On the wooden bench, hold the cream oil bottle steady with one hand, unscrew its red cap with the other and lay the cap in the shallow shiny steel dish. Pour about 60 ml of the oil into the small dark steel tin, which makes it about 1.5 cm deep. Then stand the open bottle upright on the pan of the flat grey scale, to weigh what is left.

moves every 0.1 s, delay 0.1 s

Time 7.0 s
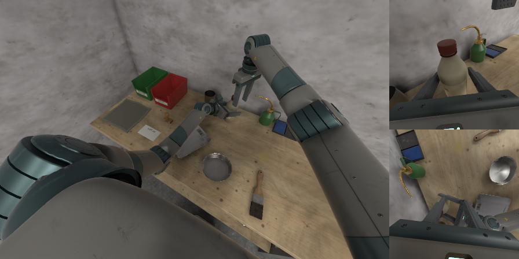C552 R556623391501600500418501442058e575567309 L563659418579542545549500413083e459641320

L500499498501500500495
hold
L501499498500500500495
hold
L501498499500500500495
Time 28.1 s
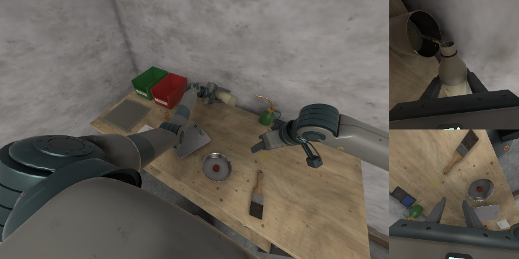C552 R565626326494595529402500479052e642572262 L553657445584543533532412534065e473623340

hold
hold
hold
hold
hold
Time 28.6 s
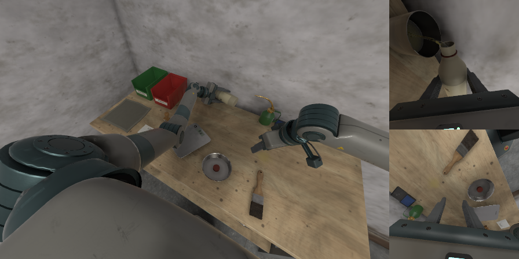C552 R565626326494595529402500479052e642572262 L553657445584543533532412534065e473623340

hold
hold
hold
hold
hold
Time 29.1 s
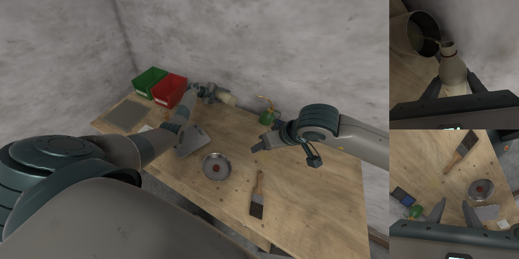C552 R565626326494595529402500479052e642572262 L553657445584543533532412534065e473623340

hold
hold
hold
hold
hold
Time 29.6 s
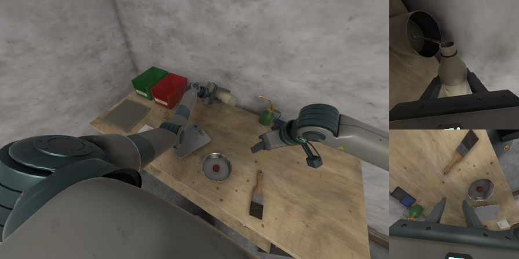C552 R565626326494595529402500479052e642572262 L553657445584543533532412534065e473623340

hold
hold
hold
L499499499502500502500
L498501499503500504500
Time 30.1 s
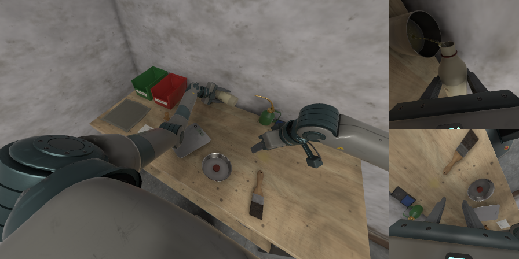C552 R565626326494595529402500479052e642572262 L553657445584543533532412534065e473623340

L498503499505500506500
L498504499506500507500
L498504499507500507500
L498505499507500508500e505500498
Re500503499 L498504499507500507500
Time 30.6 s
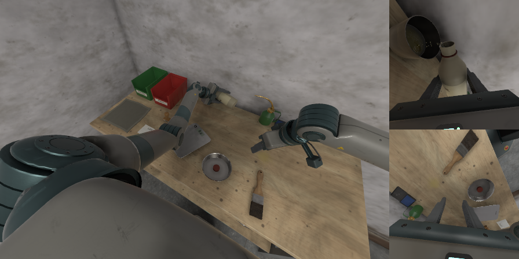C552 R565626326494595529402500479052e642572263 L552660445579549537542413525065e473625339

L499501500506500507500
L498501500506500506500
L498499500505500505500
L498500499
hold
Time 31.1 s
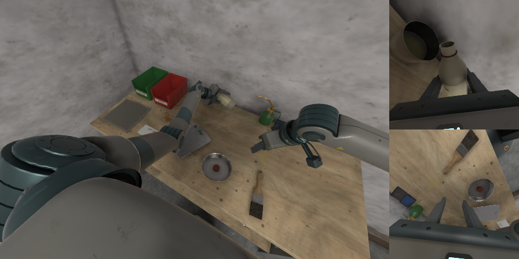C552 R565626326494595529402500479052e641572262 L552661446574553541550415518065e474626337

hold
hold
hold
hold
L496490492503502501500
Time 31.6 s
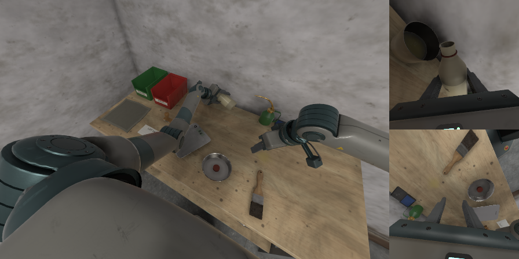C552 R565626326494595529402500479052e641572262 L552661446574553541550415518065e474627337

L493483484506505502500
L487477474510508503500
L483476469514510504500
L480479465516512504500
L478481465517513505500
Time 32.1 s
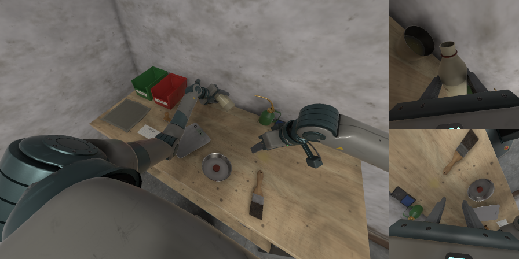C552 R565626326494595529402500479052e641572262 L547654437575551541556417502065e467632332

L478484466517514505500e468516482
L478487467518514505500
L479489469518514505500
L478490470518513505500
L478491471518513505500
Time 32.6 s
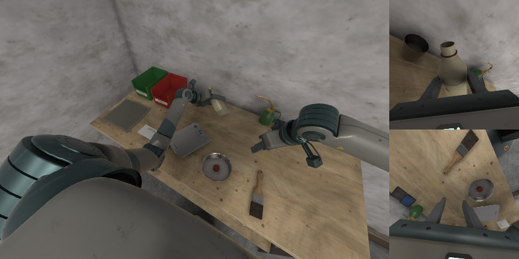C552 R565626326494595529402500479052e641572263 L538649423579547539560426469065e452640323

L478492471517513505500
L479493471517513505500
L479493470517513505500
L479495470518513505500
L478495471518514505500e467499487
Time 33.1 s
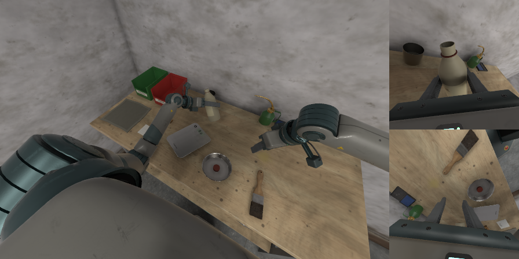C552 R566626326494595529402500479052e642572263 L528646410582544535556446437065e432643315

L478496471518514505500
L477496470517513505500
L476497469517513505500
L475498468517513505500
L474498467518513506500
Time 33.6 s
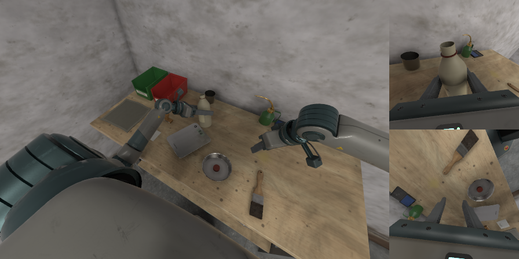C552 R566626326494595529402500479052e642572263 L518645397586542530544471415065e416642307

L473500465518513506500
L470501462518513506500
L467503459516513505500e460490471
L466505459512509503500
L467508461507506502500
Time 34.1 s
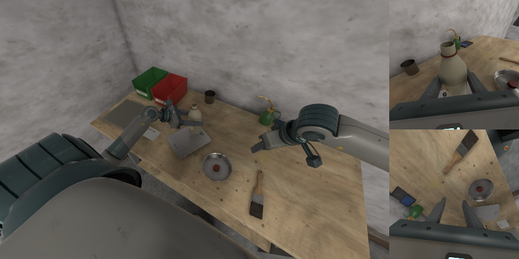C552 R566626326494595529402500479052e642572263 L506646382587543525530495405065e401638299

L472510467
L478511474
L487512482
L493510490
L497507495
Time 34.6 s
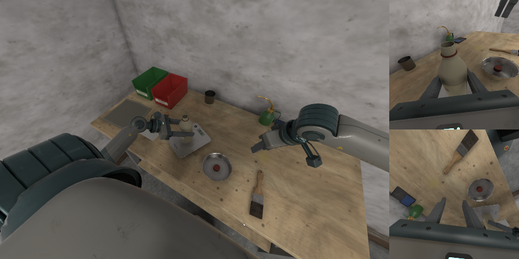C552 R566626327494595529402500479052e642572263 L496651371587542524527500404065e391635284

hold
hold
hold
hold
hold
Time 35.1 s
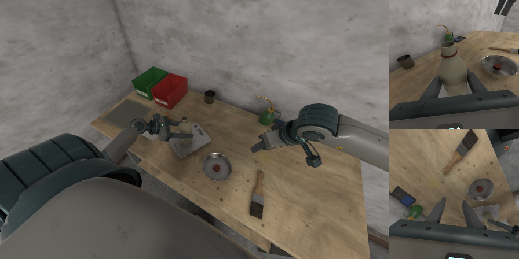C552 R566626326494595529402500479052e642572263 L495653370587543524527500404065e390636283

hold
L501499499
hold
hold
L500498498
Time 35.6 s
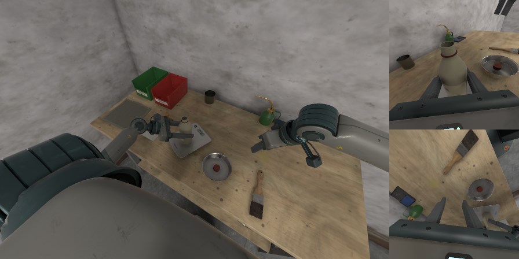C552 R566626326494595529402500479052e642572263 L495653370587543524527500404065e391636283

hold
hold
L500500499
L501502499
L501504498
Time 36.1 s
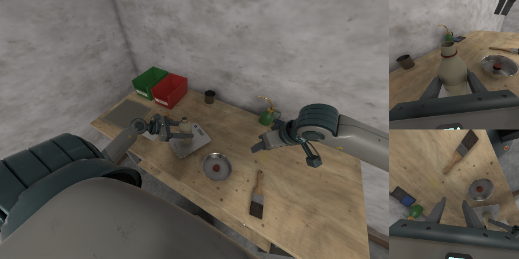C552 R566626326494595529402500479052e642572263 L495653370587543524527500404065e391636283

L500505498
L500505498
L500498498
L500498499
hold
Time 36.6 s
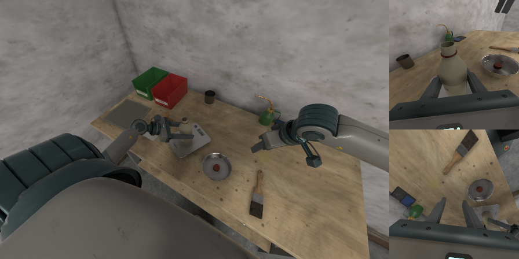C552 R566626327494595529402500479052e642572263 L495655370587543524527500404065e391636282

hold
hold
hold
L500499498501500500540
L500499498501500500540
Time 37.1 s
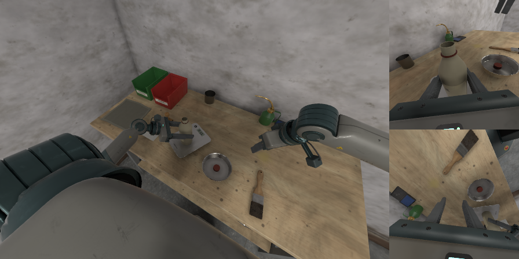C552 R566626326494595529402500479052e642572263 L495654370587543524527500404071e391636282

L500499499500500500537
hold
L500499499
L495497497
L489493495
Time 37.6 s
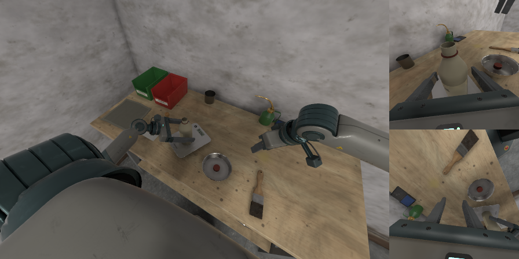C552 R566626327494595529402500479052e642572263 L495654370587542524527500404108e391636282

L479488493
L470483491
L463476489
L459472487
L460469487
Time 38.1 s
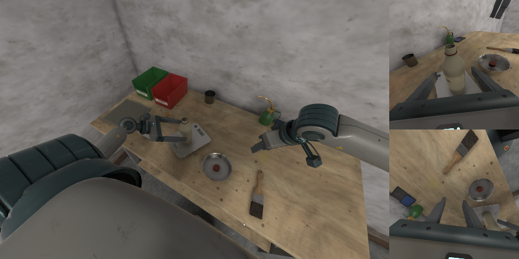C552 R566626327494595529402500479052e642572263 L482647367587543524527500404108e381629277

L464470488
L470472491
L476476492
L485483494
hold
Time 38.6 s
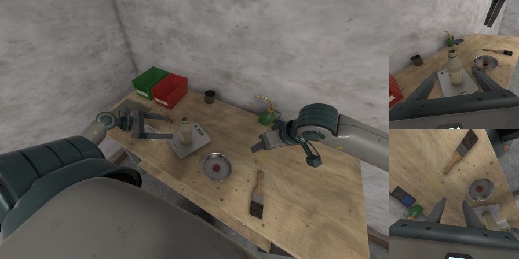C552 R566626327494595529402500479052e642572263 L469635363587543524527500404108e372621271

L498497498
hold
hold
hold
hold
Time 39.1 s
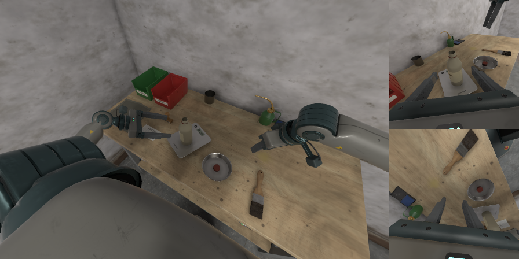C552 R566626327494595529402500479052e642572263 L468635363587543524527500404108e372620271

hold
hold
hold
hold
hold
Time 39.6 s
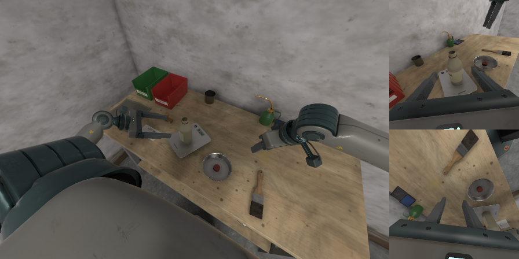C552 R566626327494595529402500479052e642572263 L468635363587543524527500404108e372620271

hold
hold
hold
hold
hold
